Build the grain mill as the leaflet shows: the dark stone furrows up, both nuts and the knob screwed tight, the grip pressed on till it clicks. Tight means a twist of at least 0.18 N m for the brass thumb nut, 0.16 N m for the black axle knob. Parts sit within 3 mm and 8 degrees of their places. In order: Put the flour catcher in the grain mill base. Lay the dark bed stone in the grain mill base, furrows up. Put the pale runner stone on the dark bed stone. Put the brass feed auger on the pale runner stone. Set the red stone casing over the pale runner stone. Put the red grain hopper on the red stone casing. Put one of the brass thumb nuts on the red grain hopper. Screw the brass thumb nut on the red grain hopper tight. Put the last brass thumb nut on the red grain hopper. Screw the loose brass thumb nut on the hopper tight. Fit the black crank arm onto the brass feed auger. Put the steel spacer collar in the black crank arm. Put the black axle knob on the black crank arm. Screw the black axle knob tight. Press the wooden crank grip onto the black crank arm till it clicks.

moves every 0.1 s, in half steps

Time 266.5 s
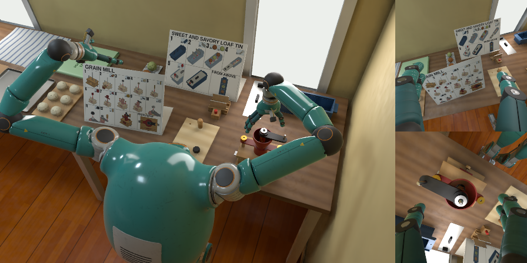C551 R558772479497600498401497485126t500425645i512574646m488573646e590712412 L404705518535561571581518445126t500575645i512426647m488426647e333713443

R475506511502464500500t500513500i500488500m500487500
R458510518502442500500t500512500i500489500m500488500
R452514519502436500500t500509500i500489500m500489500
R450516517502434500500t500506500i500489500m500489500e486498541
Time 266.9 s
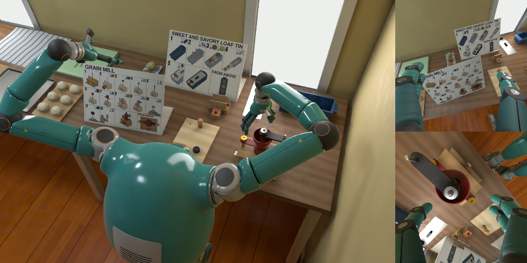C551 R552773482498600499410497456106t500438646i512561647m488560647e589712419 L404705518535561571581518445126t500575645i512426647m488426647e333713443

R450518515502434502500t500505500i500489500m500489500
R450520515502434502500t500506500i500489500m500489500
R452522515502436500500t500507500i500489500m500488500
R450524515502436500500t500508500i500488500m500488500
